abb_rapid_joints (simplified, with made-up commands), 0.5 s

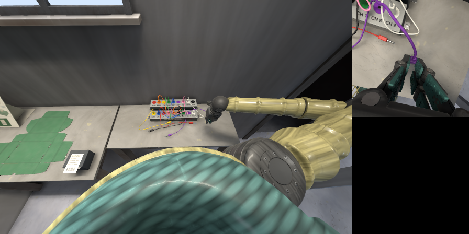R joints 103 103 49 140 54 71 -106, 405 -483 134, 19 -10 -98, -48 -88 0, 13. Torso joints 816. Base. Head -30 54. Camera 115 -38 834, 50 -29 -81, -51 -86 0
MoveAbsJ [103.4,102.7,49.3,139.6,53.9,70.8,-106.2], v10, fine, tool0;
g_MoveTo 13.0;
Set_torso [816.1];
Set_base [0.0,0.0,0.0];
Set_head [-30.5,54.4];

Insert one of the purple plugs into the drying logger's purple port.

MoveAbsJ [104.5,83.9,45.8,136.0,41.4,68.2,-85.2], v300, fine, tool0;
g_MoveTo 6.7;
Set_base [-0.3,0.0,-0.1];
Set_head [-30.3,54.3];
